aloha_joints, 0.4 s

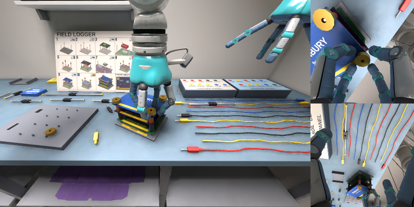R joints 76 70 -66 98 -78 86 78, 472 -300 205, -2 15 -99, -82 56 10, 116, tips 0 -65 123, 96 0 109, 0 65 123, -96 0 109. L joints 96 25 -94 101 -86 69 -16, 369 11 103, 0 0 -100, -33 -94 0, 32, tips 0 23 123, 22 0 123, 0 -23 123, -22 0 123. Torso joints 498. Base. Head 0 34. Camera 165 0 259, 82 0 -57, 0 -100 0
[1.681, 0.440, -1.636, 1.766, -1.498, 1.205, -0.283, 0.26, 0.000, 0.023, 0.123, 0.022, 0.000, 0.123, 0.000, -0.023, 0.123, -0.022, 0.000, 0.123, 1.326, 1.223, -1.158, 1.708, -1.353, 1.496, 1.367, 0.92, 0.000, -0.065, 0.123, 0.096, 0.000, 0.109, 0.000, 0.065, 0.123, -0.096, 0.000, 0.109, 0.498, 0.000, 0.000, 0.000, 0.002, 0.600]

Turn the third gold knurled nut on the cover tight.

[1.698, 0.436, -1.664, 1.766, -1.489, 1.177, 0.616, 0.26, 0.000, 0.023, 0.123, 0.022, 0.000, 0.123, 0.000, -0.022, 0.122, -0.022, 0.000, 0.123, 1.321, 1.221, -1.161, 1.708, -1.357, 1.491, 1.366, 0.92, 0.000, -0.065, 0.123, 0.096, 0.000, 0.108, 0.000, 0.064, 0.123, -0.096, 0.000, 0.108, 0.501, 0.000, 0.000, 0.000, 0.003, 0.600]
